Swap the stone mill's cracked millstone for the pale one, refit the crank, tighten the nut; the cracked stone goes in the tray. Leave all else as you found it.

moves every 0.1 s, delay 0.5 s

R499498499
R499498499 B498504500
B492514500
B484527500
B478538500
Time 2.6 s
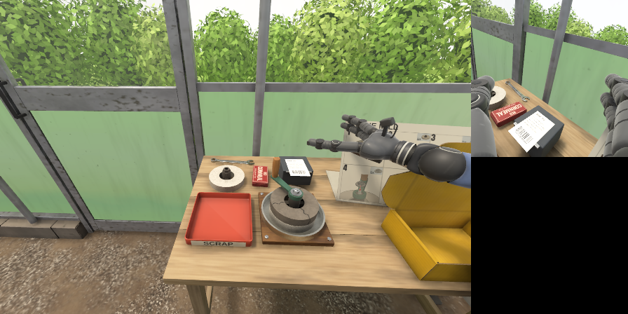C533 R577566390443507582581487558152t500408677i515590678m485590678e649651267 E507532

B474545500
B471549500
B472547500
B476541500
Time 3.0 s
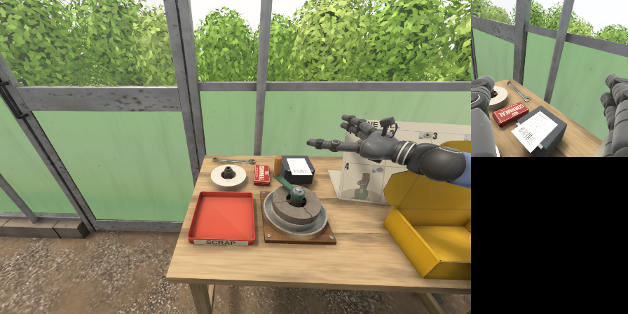C533 R577566390442507582581488558152t500408677i515590678m485590678e649651268 E507532

B481532500
B488521501
hold
hold
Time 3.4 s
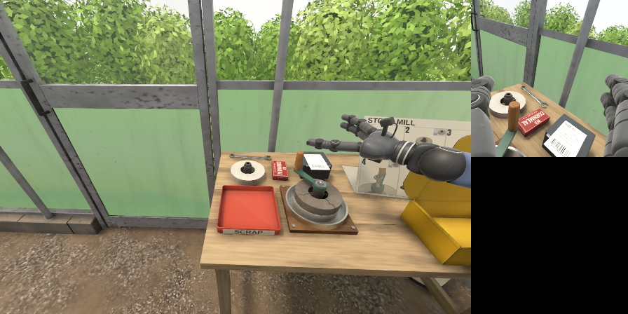C533 R577565390443507582581487558152t500408677i515590678m485590678e652651269 E507532

hold
hold
hold
hold
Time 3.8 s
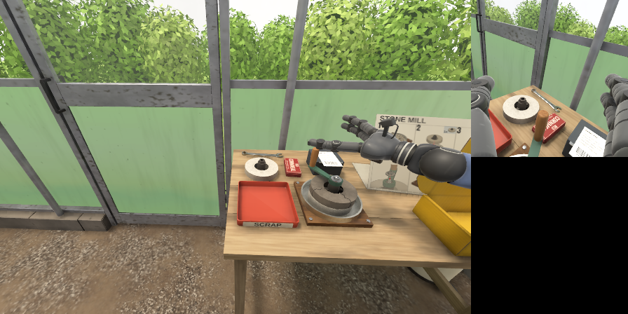C533 R578566390443507582581487558152t500408677i515590678m485590678e650651268 E507532

hold
hold
hold
hold
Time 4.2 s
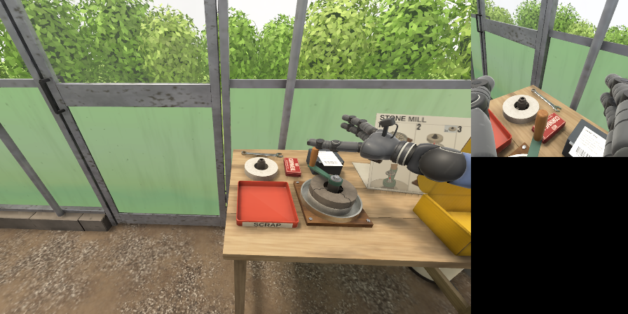C533 R577566390443507582581487558152t500408677i515590678m485590678e649651267 E507532

hold
hold
hold
hold
hold
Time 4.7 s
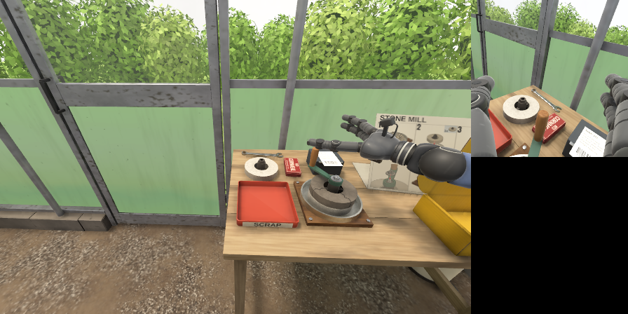C533 R577566390443507582581487558152t500408677i515590678m485590678e649651267 E507532

hold
R497497499500500497500t500501500i500499500m500499500
R495496499499500494500t500510500i500490500m500490500
R493496499498500491500t500512500i500488500m500488500
R491496499497499487500t500511499i500489499m500489499
R489493499496498485500t500508499i500490499m500490499e534448514
R489493499496498483500t500507500i500489500m500489500e539437512
R490494498496498483500t500506500i500488500m500488500e530440516
R490494499495497484500t500506500i500488500m500488500
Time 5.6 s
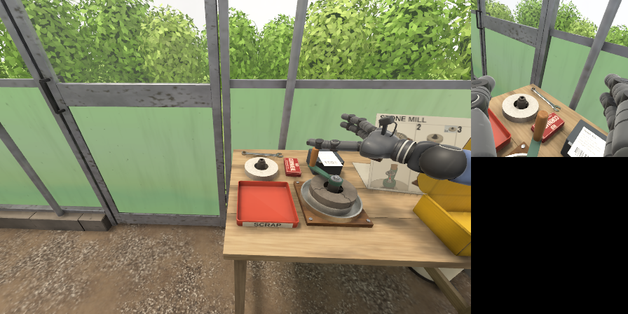C533 R577565390443509582580484558152t500411677i515587679m485587679e651648269 E507532

R489493500495496485500t500507500i500488500m500488500
R489493500495496485500t500508500i500488500m500488500
R490494499496496485500t500508500i500488500m500488500e503458525
R491494498496496487500t500509500i500488498m500488498e507455516
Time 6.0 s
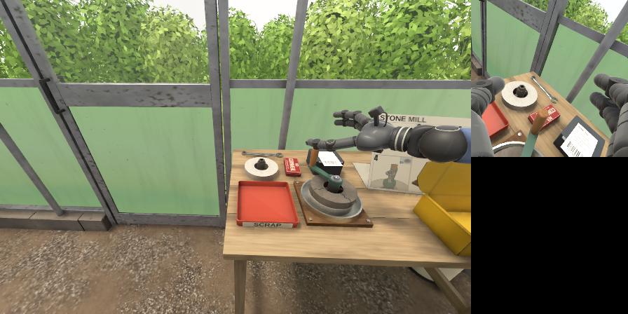C533 R572564390445525580574471560125t500425677i515572678m485572678e664627275 E507532

R492494499496496488500t500509500i500488493m500488493e511452508
R492494499496496489500t500510500i500488487m500488487e512450504
R491495499496496490500t500510500i500487485m500487485e510451502
R492496500497496490500t500510498i500489489m500489489e507454502
